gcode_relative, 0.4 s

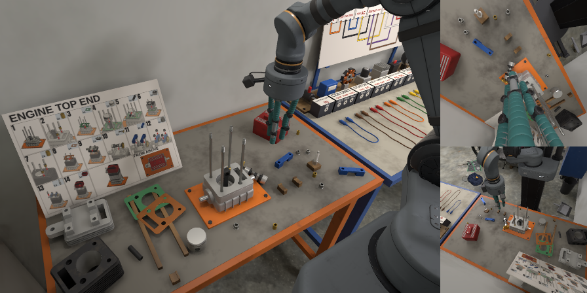R 499 -76 195, 0 0 -100, -100 -8 0, 25. Base. Camera 35 383 684, 65 -39 -65, -50 -86 2

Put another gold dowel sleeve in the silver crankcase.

G91 G1 X-24.5 Y-61.9 Z-59.9
